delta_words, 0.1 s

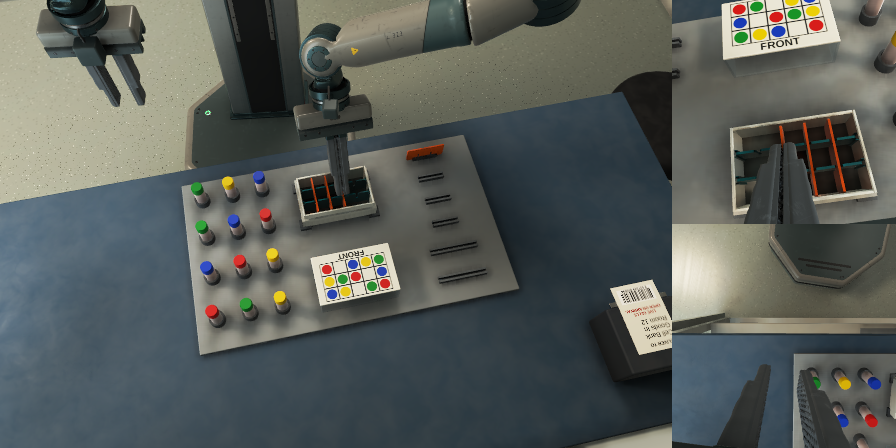R -337 737 569, 0 100 0, 100 0 6, 28. L 7 934 511, 11 86 -49, -98 1 -20, 1. Base. Camera 1791, 0 91 42, 100 0 0

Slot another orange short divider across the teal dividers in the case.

R right 0 L down 2 away 1 tipaway 0 close 1 B500500500
